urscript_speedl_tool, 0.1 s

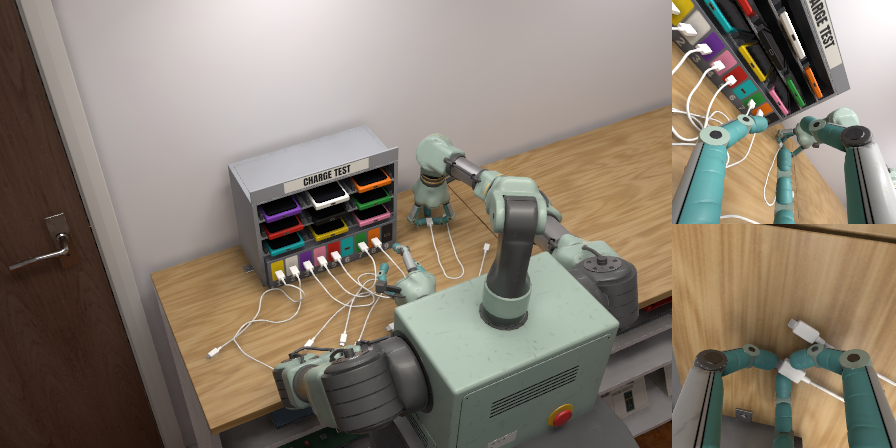R 191 1253 1438, -1 99 12, 6 12 -99, 17, tips 0 -17 132, 14 7 132, -14 7 132. L 93 1112 1151, -29 7 95, -2 -100 7, 44, tips 0 30 147, 26 -15 147, -26 -15 147. Base. Camera 1253, -2 66 75, 100 3 0

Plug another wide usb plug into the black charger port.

speedl(in_tool([0.000, 0.001, -0.006, 0.00, 0.00, 0.00]), a=5) # right
rq_move(252) # right
set_thumb([0.000, 0.011, -0.006]) # right
set_index([-0.010, -0.008, -0.007]) # right
set_middle([0.000, 0.000, 0.000]) # right
speedl(in_tool([0.000, 0.000, 0.000, 0.00, 0.00, 0.00]), a=5) # left
rq_move(176) # left
set_thumb([0.000, 0.000, 0.000]) # left
set_index([0.000, 0.000, 0.000]) # left
set_middle([0.000, 0.000, 0.000]) # left
set_base([0.000, 0.000, 0.00])
